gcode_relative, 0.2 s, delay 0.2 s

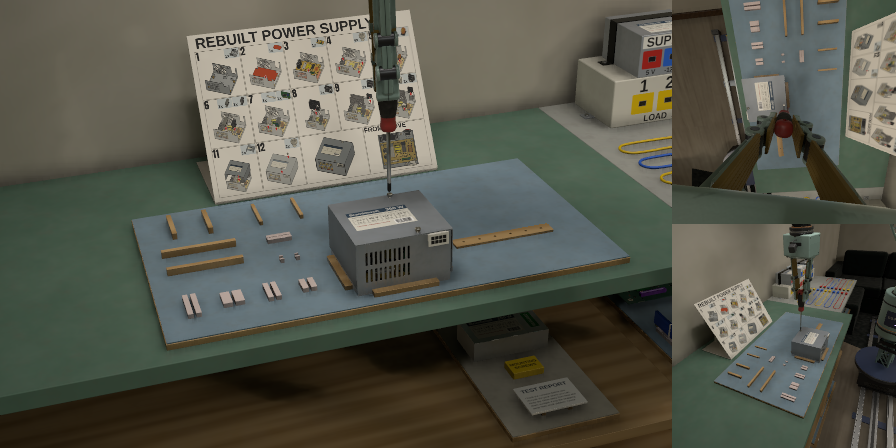R 945 -211 290, -4 0 -100, 13 -99 -1, 30. Base. Camera 914 1264 816, 7 -89 -46, -100 -6 -3

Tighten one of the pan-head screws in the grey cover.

G91 G1 X-0.3 Y1.1 Z-0.3 A0.1 B0.0 C18.0 S21.1
